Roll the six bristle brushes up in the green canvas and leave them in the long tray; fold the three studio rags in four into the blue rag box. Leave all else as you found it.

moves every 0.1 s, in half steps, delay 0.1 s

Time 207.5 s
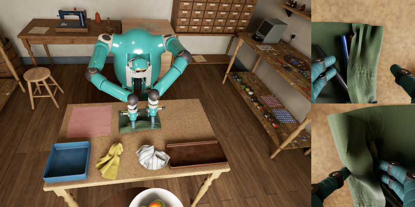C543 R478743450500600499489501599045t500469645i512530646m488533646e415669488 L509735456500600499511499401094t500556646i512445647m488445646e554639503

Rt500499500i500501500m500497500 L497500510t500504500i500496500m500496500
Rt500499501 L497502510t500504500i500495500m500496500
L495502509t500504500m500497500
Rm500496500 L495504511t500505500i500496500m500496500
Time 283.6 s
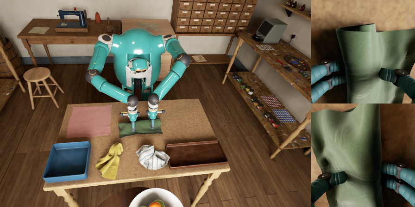C543 R477746451500600500489500599049t500467631i512532632m488533632e414672488 L510745458500600500511500401046t500532630i512469632m488469632e553643501

L502496501
R502500501
R500500500
hold
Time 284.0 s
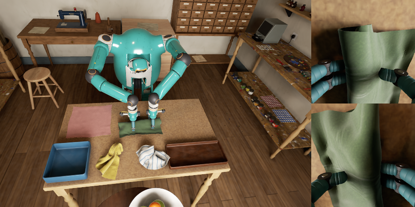C543 R478745451500600500489500599048t500467631i512532632m488533632e414672488 L510744458500600500511500401046t500532630i512469632m488470632e553643502

hold
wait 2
L499502502
R499504502 L499504502
hold
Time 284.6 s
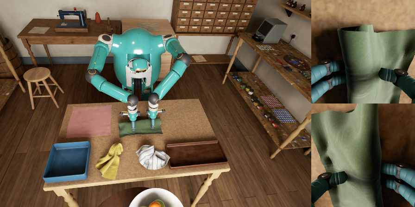C543 R478745451500600500489500599048t500467631i512532632m488533632e414671488 L510744458500600500511500401046t500532630i512469632m488470632e553643502

R500502500
hold
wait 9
R500498500 L500496500
R500494500 L500494500
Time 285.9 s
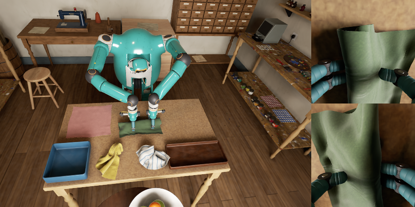C543 R478745451500600500489500599048t500467631i512532632m488533632e414672488 L510745458500600500511500401046t500532630i512469632m488470632e553643502

R499490502 L500490500
R499490502 L500490500
R499488502 L499488498
R499488502 L499488498
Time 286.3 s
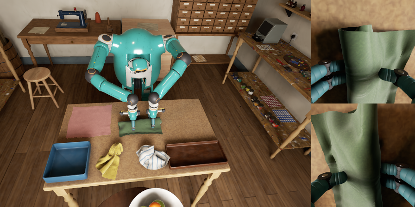C543 R478743451500600500489500599048t500467631i512532632m488533632e414671488 L510743458500600500511500401046t500532630i512469632m488470632e554642502

R499488502 L499486498
R501488502 L501488498
R502486501 L501488498
R502486501 L501488498
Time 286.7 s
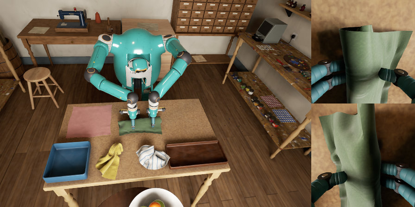C543 R477740452500600500489500599048t500467631i512532632m488532632e413669488 L510740457500600500511500401046t500532630i512469632m488469632e554640502

R499488502 L499488498
R499490502 L499490498
R499492502 L501492498
R502494501t500503499i500498500m500498500 L500494500
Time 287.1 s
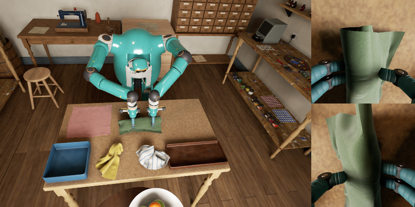C543 R477738452500600500489500599048t500467631i512532632m488532632e412668488 L510738457500600500511500401046t500532630i512469632m488469632e554639502

L500496500
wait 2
Rt500504498m500497499
Rt500505498i500497499
Ri500496499m500496499
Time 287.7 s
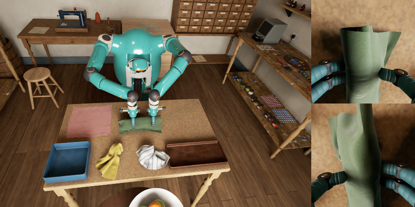C543 R478738452500600500489500599048t500467631i512532632m488532633e412668488 L510737457500600500511500401045t500532630i512469632m488469632e554639502

R500498500
hold
hold
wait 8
E495510
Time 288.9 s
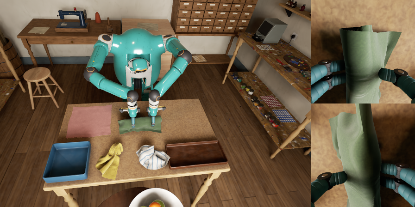C543 R477738452500600500489500599048t500467631i512532632m488532632e412668488 L510737457500600500511500401045t500532630i512469632m488469632e554639502

E483533
E471557
E466568
E472556
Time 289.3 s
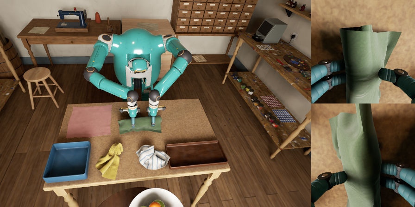C543 R477738452500600500489500599048t500467631i512532632m488532632e412668488 L510737457500600500511500401045t500532630i512469632m488469632e554639502

hold
hold
hold
hold
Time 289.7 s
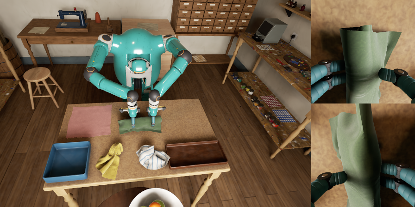C543 R477738452500600500489500599048t500467631i512532632m488532632e412668488 L510737457500600500511500401045t500532630i512469632m488469632e554639502

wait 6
E500497
E500481
E500452
E500420
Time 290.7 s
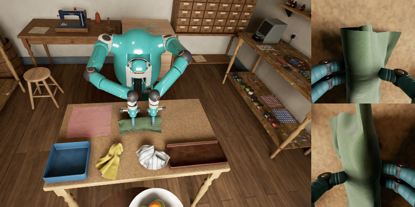C543 R477738452500600500489500599048t500467631i512532632m488532632e412668488 L510737457500600500511500401045t500532630i512469632m488469632e554639502

E500399
E500396
E500414
E500446
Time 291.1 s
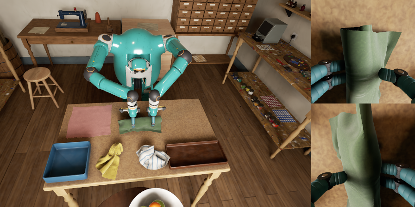C543 R477738452500600500489500599048t500467631i512532632m488532632e412668488 L510737457500600500511500401045t500532630i512469632m488469632e554639502

hold
hold
hold
hold
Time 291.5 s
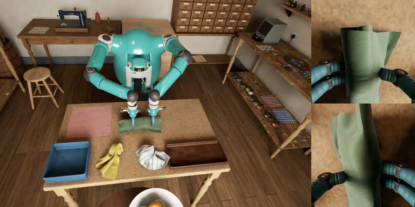C543 R477738452500600500489500599048t500467631i512532632m488532632e412668488 L510737457500600500511500401045t500532630i512469632m488469632e554639502

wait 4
B500501500
B500502500
B501504500
B501505500
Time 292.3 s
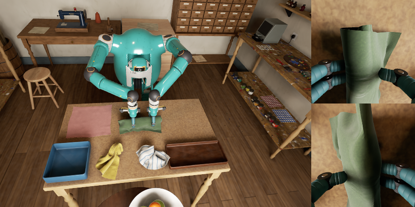C543 R478738452500600500489500599048t500467631i512532632m488532632e413668488 L511737457500600500511500401045t500532630i512469632m488469632e555639503

B502506500
B502507500
B502508500
B502509500
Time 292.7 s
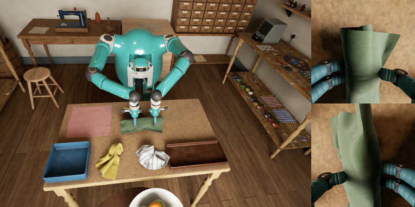C543 R481738451500600500489500599048t500467631i512532632m488532632e416668487 L514737456500600500511500401045t500532630i512469632m488469632e558639502

B502510500
B502510500
B502510500
B502510500
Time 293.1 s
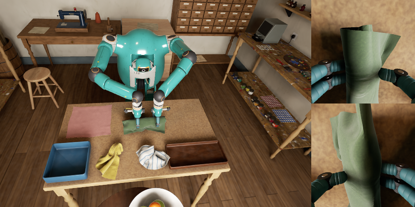C543 R486738451500600500489500599048t500467631i512532632m488532632e421668487 L519737456500600500511500401045t500532630i512469632m488469632e563639502

B502510500
B502510500
B502509500
B502508500
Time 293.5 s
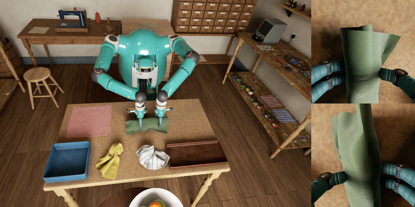C543 R490738451500600500489500599048t500467631i512532632m488532632e425668487 L523737456500600500511500401045t500532630i512469632m488469632e567639501

B501507500
B501506500
B501505500
B501504500
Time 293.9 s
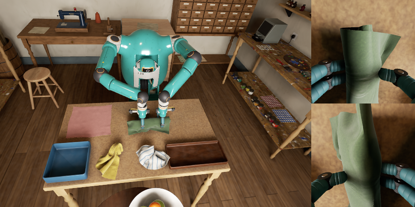C543 R493737451500600500489500599048t500467631i512532632m488532632e427668486 L525737455500600500511500401045t500532630i512469632m488469632e569639501

B501503500
hold
hold
B500502500
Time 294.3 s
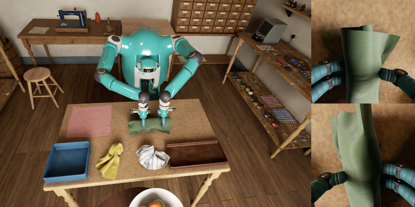C543 R494738450500600500489500599048t500467631i512532632m488532632e429668486 L526737455500600500511500401045t500532630i512469632m488469632e571639501

B500503500
B501505500
B501506501
B502507500
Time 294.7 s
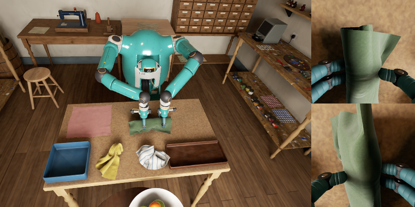C543 R495737450500600500489500599048t500467631i512532632m488532632e430668486 L528737455500600500511500401045t500532630i512469632m488469632e572639501

B502508500
B502509500
B502509500
B502509500
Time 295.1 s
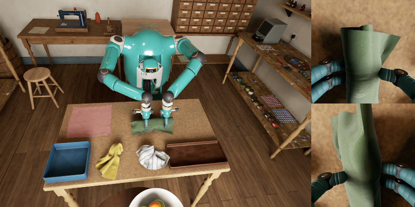C543 R499738450500600500489500599048t500467631i512532632m488532632e433668486 L532737455500600500511500401045t500532630i512469632m488469632e575639500

B502510500
B502510500
B502510500
B502510500
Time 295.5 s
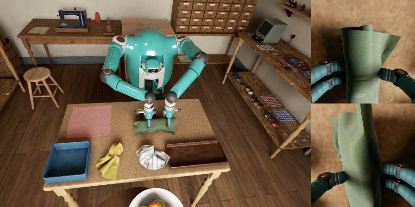C543 R503738450500600500489500599048t500467631i512532632m488532632e438668485 L536737454500600500511500401045t500532630i512469632m488469632e579639500

B502510500
B502509500
B502507500
B501506500
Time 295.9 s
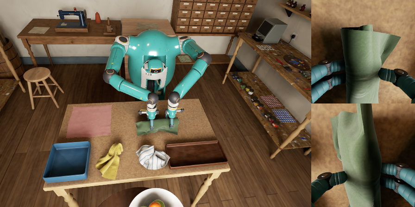C543 R508738449500600500489500599048t500467631i512532632m488532632e443668485 L541737454500600500511500401045t500532630i512469632m488469632e584639500

B501505500
B501504500
B501503500
hold
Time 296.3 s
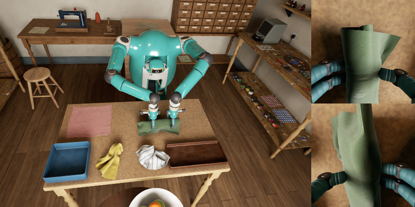C543 R509737449500600500489500599048t500467631i512532632m488532632e444668485 L542737454500600500511500401045t500532630i512469632m488469632e586639499

B500501500
B500502500
B500503500
B501504500
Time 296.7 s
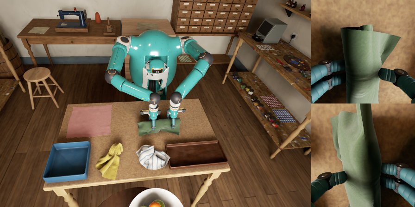C543 R510737449500600500489500599048t500467631i512532632m488532632e445668485 L543737454500600500511500401045t500532630i512469632m488469632e587639499

B501505500
B502507500
B502508500
B502509500
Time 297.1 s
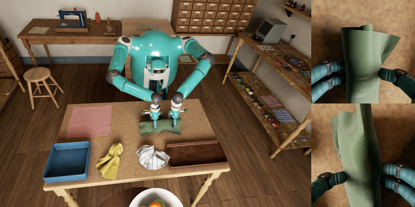C543 R513738449500600500489500599048t500467631i512532632m488532632e447668484 L545737453500600500511500401045t500532630i512469632m488469632e589639499

B502509501
B502509501
B502510500
B502510500
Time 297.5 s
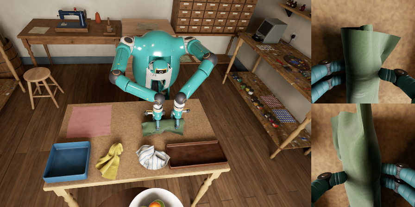C543 R517738448500600500489500599048t500467631i512532632m488532632e451668484 L550737453500600500511500401045t500532630i512469632m488469632e593639499

B502510500
B502510500
B502510500
B502509500
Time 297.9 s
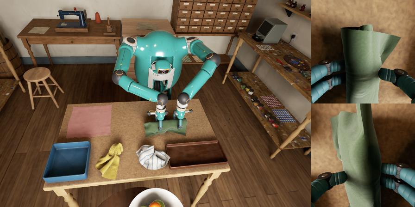C543 R521738448500600500489500599048t500467631i512532632m488532632e456668484 L554737453500600500511500401045t500532630i512469632m488469632e598639498

B502508500
B501507500
B501505500
B501504500
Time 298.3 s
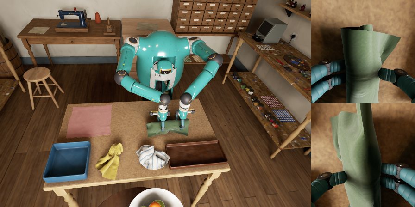C543 R525738447500600500489500599048t500467631i512532632m488532632e459668483 L558737452500600500511500401045t500532630i512469632m488469632e601639498

B501503500
hold
B500501500
B500501500
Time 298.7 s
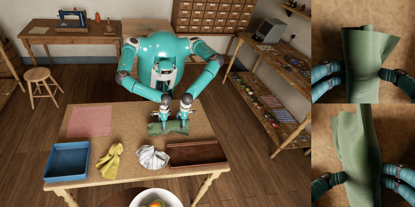C543 R526738447500600500489500599048t500467631i512532632m488532632e461668483 L559737452500600500511500401045t500532630i512469632m488469632e603639498

B501503500
B501504500
B501505500
B501506500
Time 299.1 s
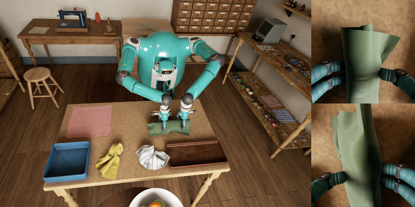C543 R528738447500600500489500599048t500467631i512532632m488532632e462668483 L560737452500600500511500401045t500532630i512469632m488469632e604639498

B502508500
B502509500
B502509500
B502509500
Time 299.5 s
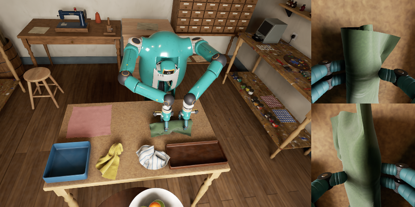C543 R531738447500600500489500599048t500467631i512532632m488532632e466668482 L564737452500600500511500401045t500532630i512469632m488469632e608639497

B502510500
B502510500
B502510500
B502510500
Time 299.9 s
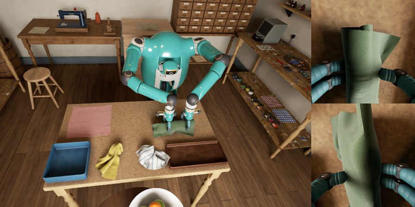C543 R535737446500600500489500599048t500467631i512532632m488532632e469668482 L568737451500600500511500401045t500532630i512469632m488469632e611639497

B502510500
B502509500
B502508500
B501507500
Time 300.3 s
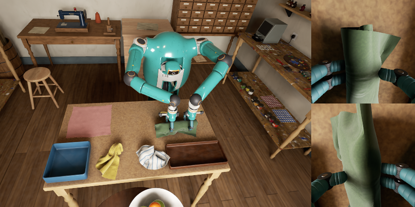C543 R539737446500600500489500599048t500467631i512532632m488532632e474668482 L572737451500600500511500401045t500532630i512469632m488469632e615639497

B501505500
B501504500
B501503500
hold
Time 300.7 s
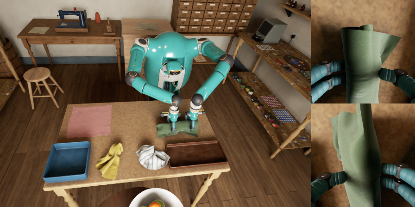C543 R541737446500600500489500599048t500467631i512532632m488532632e476668482 L574737451500600500511500401045t500532630i512469632m488469632e618639497

B500501500
B500502500
hold
hold
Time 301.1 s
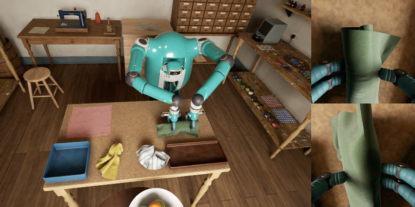C543 R542737446500600500489500599048t500467631i512532632m488532632e477668482 L575737451500600500511500401045t500532630i512469632m488469632e619639496

hold
hold
hold
hold
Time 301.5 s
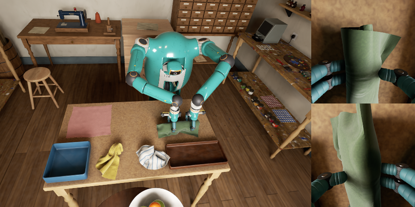C543 R542738446500600500489500599048t500467631i512532632m488532632e477668482 L575737451500600500511500401045t500532630i512469632m488469632e619639496

hold
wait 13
R500496500 L500496500
R500494500e493502491 L500494500e507494495
Re488508482 L500494498e511494489
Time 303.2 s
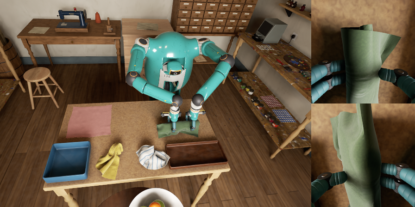C543 R542737446500600500489500599048t500467631i512532632m488532632e477668481 L575736451500600500511500401045t500532630i512469632m488469632e619638496

Re485520474 L500500500e518500482
R501492496498500500500e484520472 L500492498498500500500e522496485
Re484524472 Le522502485
R500494500e485526472 Le520506486
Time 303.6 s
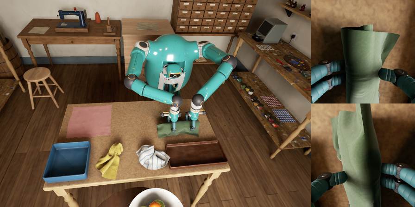C543 R542738446500600500489500599048t500467631i512532632m488532632e474671477 L575737451500600500511500401045t500532630i512470632m488469632e622639493

Re489528474 L500496500e520512488
R500496500e493528477 Le517514492
R500498500e494524481 L500498498e513516494
Re498520488 L500500500e511514495
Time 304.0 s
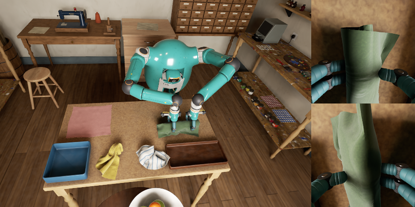C543 R542737446500600500489501599048t500467631i512532632m488532632e471678471 L575737451500600500511500401045t500532630i512470632m488469632e627641491

R500500500e499514492 Le506512497
R500502500e501508496 L500502500
L500504502
hold
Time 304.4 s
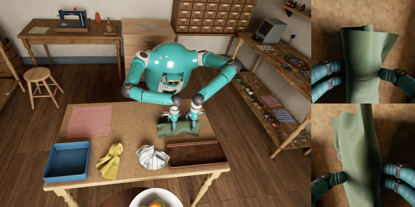C543 R542737446500600499489501599048t500467631i512532632m488532632e471681469 L575737451500600500512500401045t500532630i512470632m488469632e629644490

hold
hold
hold
hold
